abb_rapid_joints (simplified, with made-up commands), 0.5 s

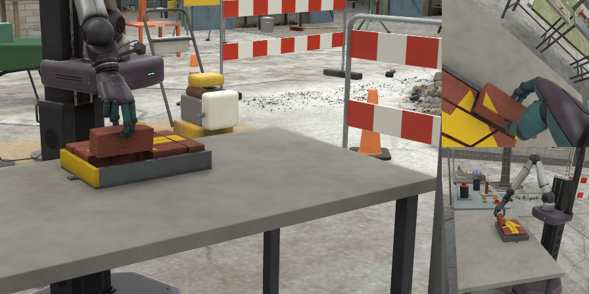R joints 74 31 32 123 -26 6 -4, 373 -250 935, -15 6 -99, 93 -33 -16, 42, tips 15 18 125, 23 75 126, 6 75 125, -10 42 56, -22 42 51. Torso joints 734. Base. Camera 1632 -1463 1340, -60 76 -25, 79 62 0
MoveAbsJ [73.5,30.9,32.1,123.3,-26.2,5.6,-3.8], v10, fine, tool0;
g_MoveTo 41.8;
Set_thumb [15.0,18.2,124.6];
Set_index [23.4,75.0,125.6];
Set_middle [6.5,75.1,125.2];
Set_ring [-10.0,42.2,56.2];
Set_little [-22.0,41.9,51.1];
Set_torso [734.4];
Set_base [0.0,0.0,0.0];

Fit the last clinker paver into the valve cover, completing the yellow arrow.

MoveAbsJ [65.5,35.8,22.7,123.4,-26.9,-1.5,-3.1], v80, fine, tool0;
g_MoveTo 26.9;
Set_thumb [18.1,53.1,113.5];
Set_index [21.6,56.2,121.3];
Set_middle [5.2,56.4,119.2];
Set_ring [-10.5,41.6,56.7];
Set_little [-21.4,41.2,50.7];
Set_base [-0.1,0.0,0.0];
